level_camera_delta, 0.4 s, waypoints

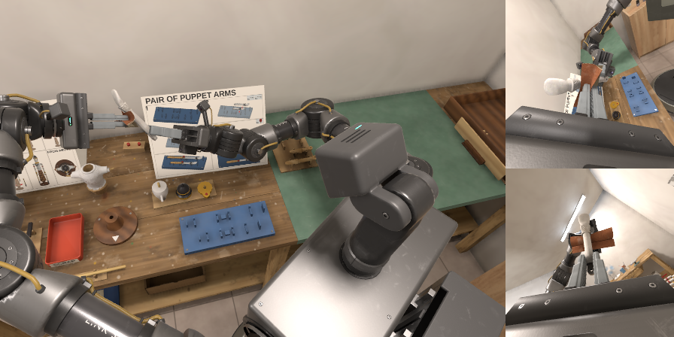R -203 594 552, -81 -50 -31, -58 58 58, 14. L -263 556 542, 81 39 43, 2 72 -70, 2. Base. Camera 1047, 4 80 60, 100 -5 0

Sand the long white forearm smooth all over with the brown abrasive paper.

R500499499500500500486 L504496496500500500503 B500500500
